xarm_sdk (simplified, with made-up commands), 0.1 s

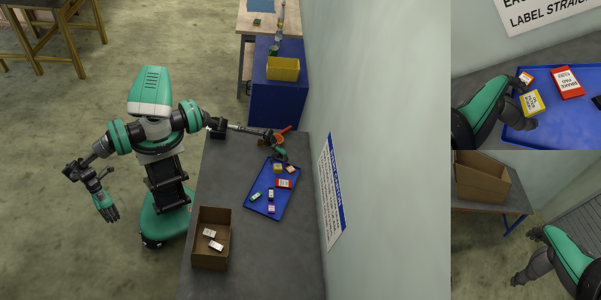R 379 -350 1079, 0 0 -100, 97 26 0, 96, tips 15 -10 123, 21 104 124, 4 104 126, -12 105 122, -28 103 103. L 326 682 842, 26 -26 -93, -41 -90 14, 69, tips 15 -5 125, 24 -89 126, 6 -89 126, -10 -40 66, -21 -39 59. Base. Camera 1302 -220 2457, -58 30 -76, 43 90 3
right.set_servo_cartesian([379.5, -349.9, 1079.0, -179.9, 0.0, 105.2])
right.set_gripper_position(850)
right.move_thumb(15.0, -10.3, 123.3)
right.move_index(21.2, 103.8, 124.4)
right.move_middle(3.9, 104.5, 125.6)
right.move_ring(-12.3, 104.9, 122.1)
right.move_little(-28.1, 103.3, 102.9)
left.set_servo_cartesian([325.6, 682.3, 842.4, 171.7, -19.7, -21.6])
left.set_gripper_position(614)
left.move_thumb(14.6, -4.5, 124.5)
left.move_index(23.7, -88.7, 125.8)
left.move_middle(6.4, -89.1, 125.8)
left.move_ring(-9.7, -40.2, 66.3)
left.move_little(-21.0, -38.9, 59.5)
base.move(0.0, 0.0, 0.0)

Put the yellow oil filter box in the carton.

right.set_servo_cartesian([379.4, -349.9, 1078.9, -179.9, -0.1, 105.2])
right.set_gripper_position(849)
right.move_thumb(14.9, -10.4, 123.3)
right.move_index(21.3, 104.4, 124.5)
right.move_ring(-12.3, 105.0, 122.0)
right.move_little(-28.1, 103.4, 102.9)
left.set_servo_cartesian([327.1, 681.1, 825.5, 171.7, -19.7, -22.0])
left.set_gripper_position(617)
left.move_thumb(14.7, -4.4, 124.5)
left.move_index(23.7, -88.9, 125.8)
left.move_middle(6.4, -89.2, 125.9)
left.move_little(-20.8, -38.8, 59.5)
base.move(0.1, 0.0, 0.0)
